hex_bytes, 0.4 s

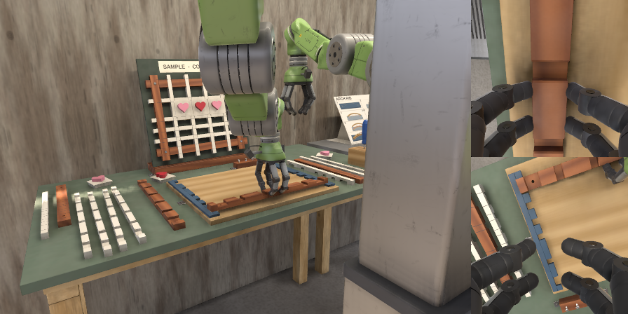R 212 105 1075, 0 100 0, -97 0 -23, 23, tips 18 -20 146, 18 19 147, -18 19 147, -18 -19 147. L 104 328 906, 3 100 -6, -49 7 87, 26, tips 18 21 146, 18 -21 146, -18 -21 146, -18 21 146. Base. Camera 1210, -1 24 97, 100 3 0

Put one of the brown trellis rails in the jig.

8058057FD800800800D178008008008008008008008008008008008007F684F8187DC7FA7FFE9B800800800800800800800800800800800800800800800
